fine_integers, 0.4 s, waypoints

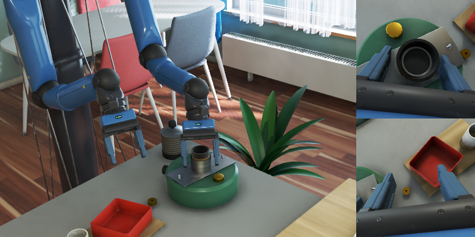R 560 -245 181, 61 -26 -75, -39 -92 0, 74. L 636 -44 97, 48 -48 -73, -71 -71 0, 82. Base. Camera 1571 -999 912, -65 61 -45, 71 70 -7
55981,-24506,18138,27573,-5659,10372,7447,63638,-4409,9713,24872,-10310,9738,8193,0,0,0

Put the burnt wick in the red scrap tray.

55993,-24519,18120,27571,-5653,10358,7447,63758,-4405,9682,24879,-10304,9735,4193,1,-4,-3
